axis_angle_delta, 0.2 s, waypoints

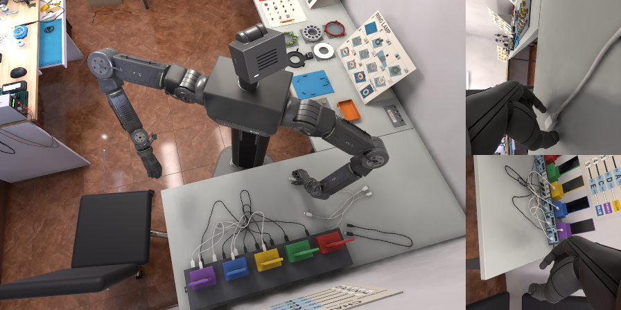R 337 -340 966, 39 -18 -90, 42 91 0, 15, tips 13 20 105, 13 59 105, 6 37 62, -8 34 55, -18 33 50. L 107 285 792, 10 -58 -81, 99 17 0, 20, tips 13 -16 104, 12 -62 105, 6 -37 62, -8 -34 55, -18 -34 48. Base. Camera 585 119 2103, -36 -12 -93, -30 95 -1

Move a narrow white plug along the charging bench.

right position: 0.0 0.0 0.0; thumb: 0.0 0.0 0.0; index: 0.0 0.0 0.0; middle: 0.0 0.0 -0.1; ring: 0.0 0.0 0.0; little: 0.0 0.0 -0.1
left position: 0.0 -0.1 2.1; rotation: 0.13 -0.91 0.40 0.1; gripper: 1.8; thumb: 0.0 0.0 0.0; index: 0.0 0.3 0.0; middle: 0.0 0.0 0.0; ring: 0.0 0.0 0.0; little: 0.0 0.0 0.0
base: 0.0 0.0 0.0
